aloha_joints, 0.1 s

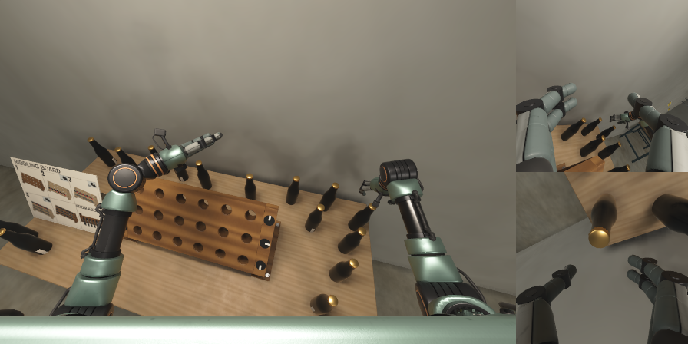R joints 11 28 94 11 -90 -54, 521 -463 216, 23 -30 -93, 60 79 -11, 74, tips 0 -46 146, 12 45 146, -12 45 146. L joints 3 22 116 86 -47 80, 557 135 479, 63 -78 -1, -58 -48 66, 74, tips 0 47 146, 12 -44 146, -12 -44 146. Torso joints 867. Base. Head 0 52. Camera 129 0 862, 62 0 -78, 0 -100 0
[0.056, 0.388, 2.026, 1.507, -0.828, 1.396, 0.59, 0.000, 0.047, 0.146, 0.012, -0.044, 0.146, -0.012, -0.044, 0.146, 0.185, 0.491, 1.637, 0.186, -1.577, -0.947, 0.59, 0.000, -0.046, 0.146, 0.012, 0.045, 0.146, -0.012, 0.045, 0.146, 0.867, 0.000, 0.000, 0.000, 0.000, 0.900]

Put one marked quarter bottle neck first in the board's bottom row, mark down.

[0.081, 0.323, 1.936, 1.656, -0.902, 1.605, 0.59, 0.000, 0.047, 0.146, 0.012, -0.045, 0.146, -0.012, -0.045, 0.146, 0.234, 0.540, 1.583, 0.372, -1.686, -1.011, 0.59, 0.000, -0.046, 0.146, 0.012, 0.045, 0.146, -0.012, 0.045, 0.146, 0.867, 0.000, 0.000, 0.000, -0.002, 0.900]
